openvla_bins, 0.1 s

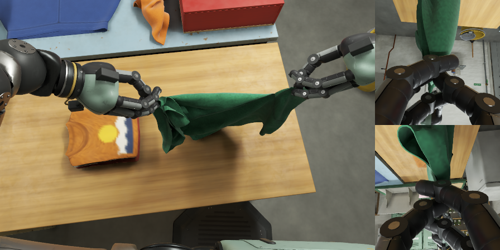R 229 -86 528, -72 28 63, 11 95 -30, 0, tips 0 4 141, 23 -13 140, 0 16 152, -23 -13 140. L -76 -52 529, 71 12 69, -11 -95 29, 0, tips 0 4 143, 23 12 140, 0 -11 150, -23 11 140. Base. Camera 913, 1 -30 -95

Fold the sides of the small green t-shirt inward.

129 136 120 128 126 129 0 128 128 128 128 128 128 128 128 128 128 128 128 129 137 125 129 130 127 0 128 128 128 128 128 128 128 128 128 128 128 128 128 128 128
